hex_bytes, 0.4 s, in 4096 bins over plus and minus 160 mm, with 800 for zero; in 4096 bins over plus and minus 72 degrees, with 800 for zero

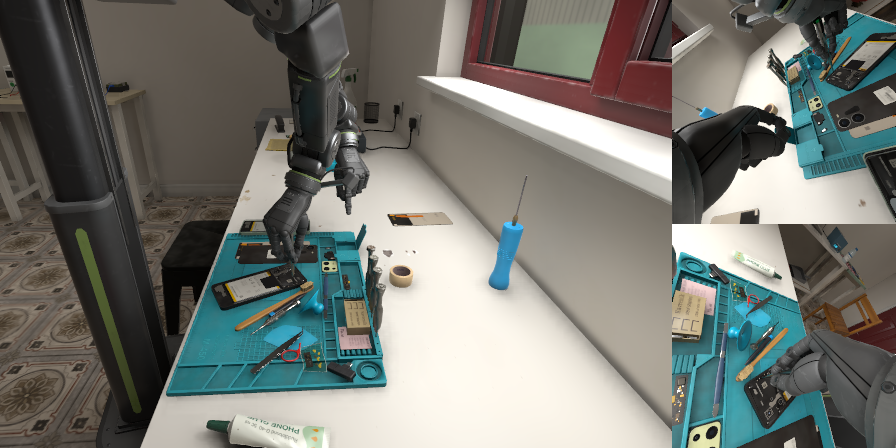R -70 359 581, 3 99 11, -58 11 -80, 1, tips 15 33 105, 20 44 106, 5 48 105, -8 35 51, -18 34 46. L 26 338 781, -6 100 -1, -38 -1 92, 0, tips 28 -65 79, 24 -89 104, 5 -33 54, -8 -32 49, -18 -31 46. Base. Camera 1180, 1 45 89, 100 -2 0

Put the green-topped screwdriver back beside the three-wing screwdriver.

7FD80080B800802815FFF800800800800800800800800800800800800800800800800800800800800800FFF800800800800800800800800800800800800800800800800800800
